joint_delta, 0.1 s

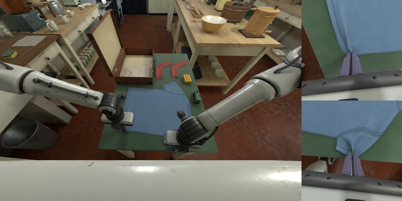R joints 92 27 -131 134 -120 61 -60, 242 -123 15, 0 1 -100, -9 -100 -1, 4. L joints 92 34 -125 120 72 -60 86, 332 143 14, 0 0 -100, -9 -100 0, 4. Torso joints 406. Base. Head 0 55. Camera 142 0 564, 57 0 -82, 0 -100 0

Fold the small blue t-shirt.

R497499497496498499499502 L496496502495503503497502 B500500500
